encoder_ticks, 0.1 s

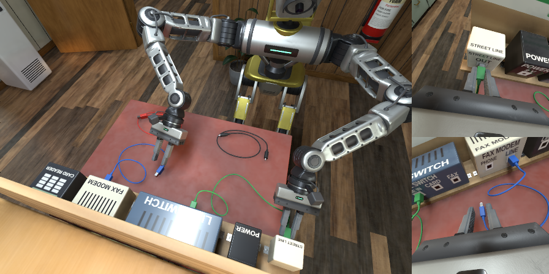R joints 123 51 -138 108 -133 48 89, 580 -297 61, 75 -13 -65, -17 -99 0, 27. L joints 100 25 -112 78 -126 50 75, 677 131 53, 76 0 -65, 1 -100 0, 17. Torso joints 224. Base. Camera 867 -15 702, -53 -21 -82, -32 95 -4
3447,2624,481,3275,533,2591,3066,27,3189,2332,771,2938,612,2618,2897,17,224,0,0,2048

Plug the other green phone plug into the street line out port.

3447,2623,482,3273,534,2591,3065,27,3188,2330,772,2934,611,2615,2896,0,224,0,0,2048
